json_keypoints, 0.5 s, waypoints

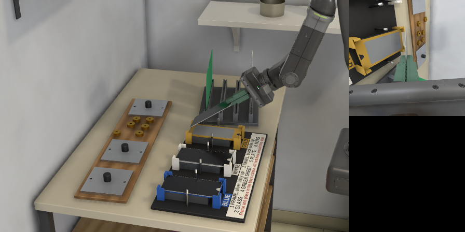R 491 -3 154, 80 10 -59, 58 7 81, 1. Base. Camera 17 1526 948, 35 -81 -47, -92 -39 -2
{"arm": {"points": [394.5, -14.7, 224.3, 484.9, -3.6, 145.5, 496.9, -2.1, 162.1]}, "base": [0.0, 0.0, 0.000]}

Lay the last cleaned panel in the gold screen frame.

{"arm": {"points": [394.6, -16.5, 223.8, 485.2, -5.3, 145.3, 496.9, -3.9, 161.4]}}
